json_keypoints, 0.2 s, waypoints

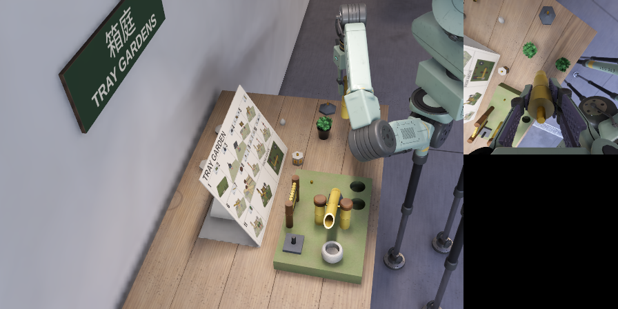R 419 -165 1108, -1 0 -100, -100 9 1, 30. Base. Camera 1095 949 2091, -18 -70 -69, -94 33 -10
{"arm": {"points": [420.2, -165.1, 1227.6, 444.1, -167.3, 1107.4, 394.4, -162.9, 1107.8]}, "base": [0.0, 0.0, 0.000]}

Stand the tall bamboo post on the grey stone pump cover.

{"arm": {"points": [466.2, -127.3, 1225.6, 476.1, -127.8, 1105.6, 456.1, -126.1, 1105.6]}}
